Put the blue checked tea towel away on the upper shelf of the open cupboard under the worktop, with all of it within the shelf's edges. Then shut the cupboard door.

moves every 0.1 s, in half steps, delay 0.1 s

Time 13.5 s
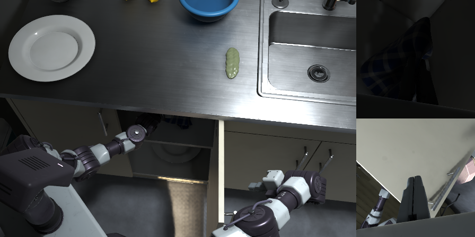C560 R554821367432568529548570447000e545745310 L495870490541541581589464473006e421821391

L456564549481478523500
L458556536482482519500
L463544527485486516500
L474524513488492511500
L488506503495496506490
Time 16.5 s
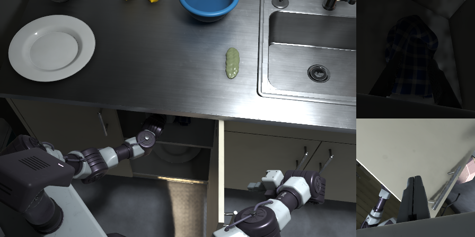C560 R553820367432568529548570447000e545744310 L488874480522552582598485484049e422823384

L470484404500506513500
L462490400498506512500
L457494404497506513500
L450496406497506513500
L443496408496506515500
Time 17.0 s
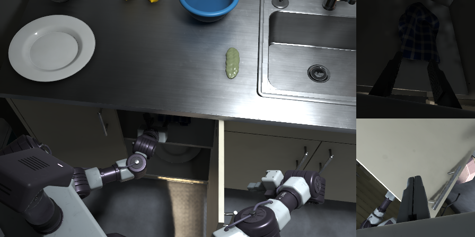C560 R553820367432568529548570447000e545744310 L479871455521556580598495479049e408829369

L435496412494506513500e441510458
L431496419494506513500
L424494426494506513500
L425494434494506513500
L447496457
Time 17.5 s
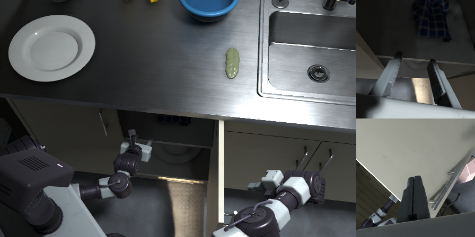C560 R553820367432568529548570447000e545744310 L462870435519563576596504473049e392830358

hold
hold
hold
hold
hold
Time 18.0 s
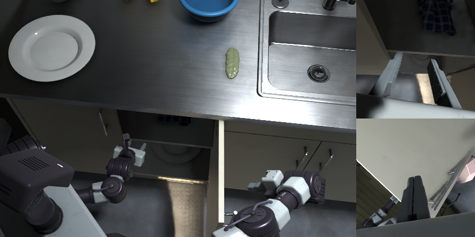C560 R553820367432568529548570447000e545744310 L459870433518563575596505473049e390830356

hold
L496498499
L494498501
L494498501
hold
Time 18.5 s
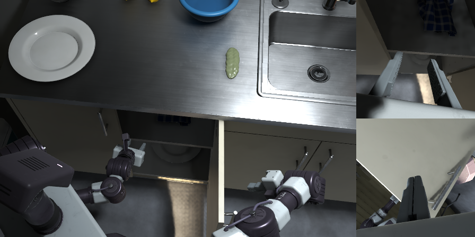C560 R553820367432568529548570447000e545744310 L458870433518563575596505473049e389830356

hold
R494502498 L493498497
R484520487508494509500 L465494480499502504500
R469540478515486520500 L433490459497504510500e456492459
R446542477514480527500 L413486448496504512500e444486439
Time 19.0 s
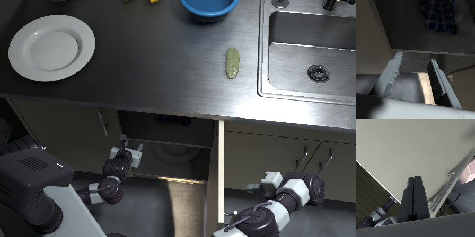C560 R551824365427562529545576453000e545749310 L452869429517565574595508471049e384829353

R429528486513480528500 L410484449496504512500e440482437
R423514497510484526500 L408486455498502512500e444476429
R423508500510486523500 L407486456498502512500e440472434
R431502503507488521500 L404484456497502513500
R436500503508492519500 L412482463498502512500
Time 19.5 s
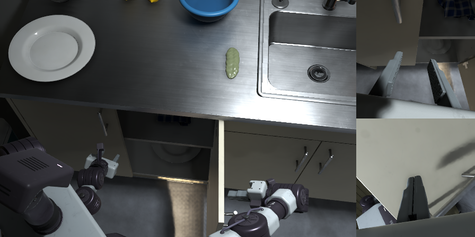C560 R533829364412542522533588466000e542759311 L429865417512569572593517468049e368823336

R431498506509494520500 L443490478499500507500
R420498507511496522500 L476496491
R411498515512498523500
R404496523515500523500
R400494532517504521500
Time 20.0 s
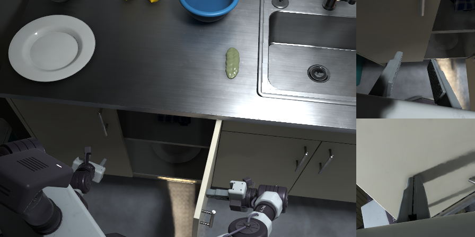C560 R513829367405522522517596476000e542766308 L422864414510569571593520468049e363820333

R403492540516508518500
R409494550516512515500
R414496556514514514500
R417496565514518514500e474568482
R424496570514520511500
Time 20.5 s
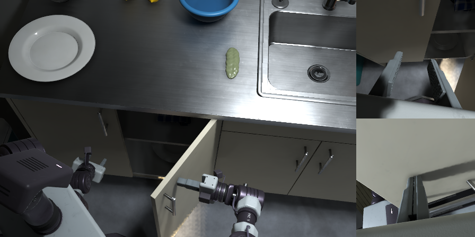C560 R490828380406505532501599488000e538781303 L422864414510569571593520468049e363820333

R429496576512524510500
R434496583512528510500
R440498590510532510500
R446498595510534510500
R456498596510534510500
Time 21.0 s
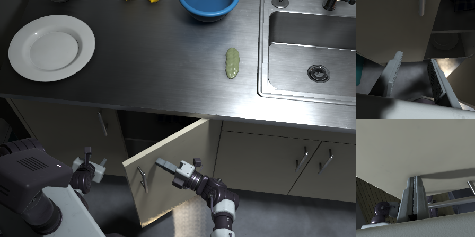C560 R474827401416493553491600499000e526798303 L422864414510569571593520468049e363820333

R465498598508536509500
R474498597507538508500
R479498596504538508500
R487500592504538508500
R495500589505538507500
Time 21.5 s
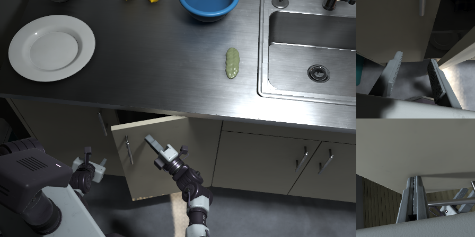C560 R467826425436483575484598508000e509809311 L422864414510569571593520468049e363820333

R500500580505534504500
R503500567505530504500
R505500555503526503500
R503502544500522503500
R501500524500514500500
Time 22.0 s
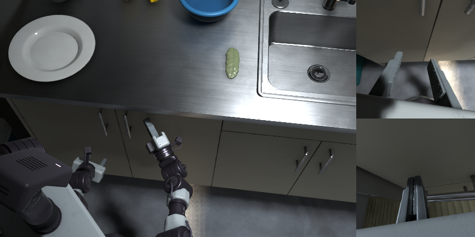C560 R468826441456479587484597516000e495811319 L422864414510569571593520468049e363820333

R501500508
hold
hold
hold
hold
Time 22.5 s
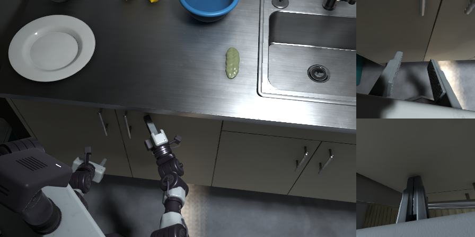C560 R468827443459479589484597516000e493812320 L422864414510569571593520468049e363820333

hold
R503498497
hold
hold
hold
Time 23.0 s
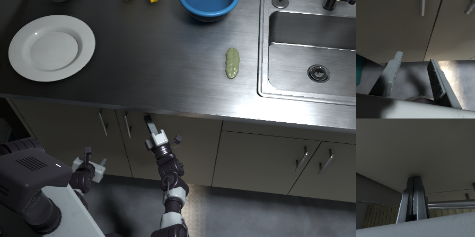C560 R468827443459479589484597516000e493812320 L422864414510569571593520468049e363820333

R497500469503498503516
R494500441507494503531
R494502421507492503500e525526433
R493498423509492502540e526522436 L500498497
R493500425509494502534e520520437
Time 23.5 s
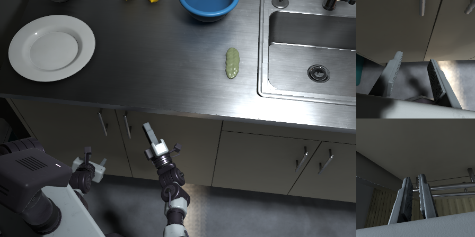C560 R467827430455474586482596519023e498816308 L422864414510569571593520468049e363820333

R492500427507494503540
R493500425506494502533
R492500427506494502500
R495500452
hold
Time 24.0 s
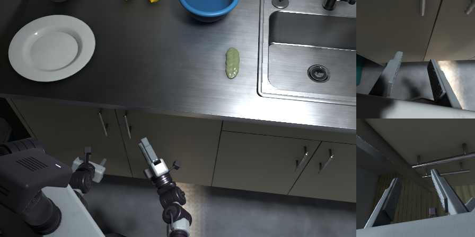C560 R466828413453470583479595523065e501820293 L422864414510569571593520468049e363820334

R498498499
hold
hold
hold
hold
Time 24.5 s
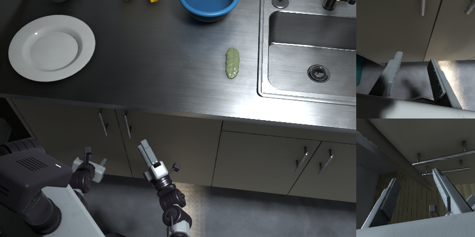C560 R466828413452469582479595523065e501820293 L422864414510569571593520468049e363820333

hold
hold
R500498497
hold
hold
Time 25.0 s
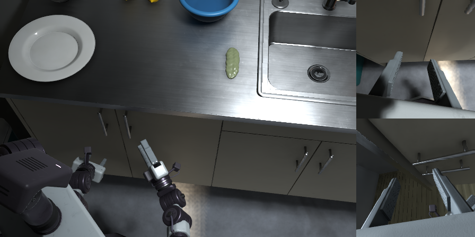C560 R466828413452469582479595523065e501820293 L422864414510569571593520468049e363820333

hold
hold
hold
hold
hold
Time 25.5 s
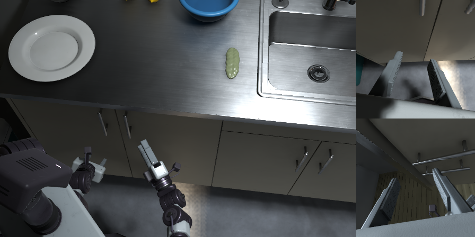C560 R466828413452469582479595523065e501820293 L422864414510569571593520468049e363820333

done
